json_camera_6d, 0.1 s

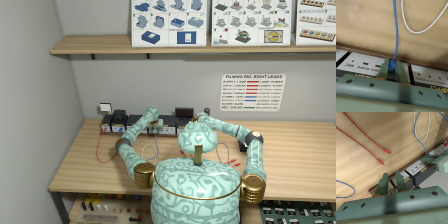R 136 150 1756, -28 49 83, -90 -43 -5, 21. L -80 132 1931, 9 59 81, -99 -3 13, 19. Base. Camera 1262, -4 -82 -57
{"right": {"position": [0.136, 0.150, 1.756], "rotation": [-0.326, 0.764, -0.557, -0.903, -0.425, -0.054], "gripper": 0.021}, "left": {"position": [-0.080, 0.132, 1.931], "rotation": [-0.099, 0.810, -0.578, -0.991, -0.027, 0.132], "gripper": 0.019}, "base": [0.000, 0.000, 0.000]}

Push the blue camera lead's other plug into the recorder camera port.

{"right": {"position": [0.136, 0.150, 1.758], "rotation": [-0.326, 0.763, -0.558, -0.903, -0.426, -0.054], "gripper": 0.021}, "left": {"position": [-0.080, 0.128, 1.934], "rotation": [-0.096, 0.819, -0.566, -0.991, -0.027, 0.129], "gripper": 0.000}, "base": [0.000, 0.000, 0.000]}
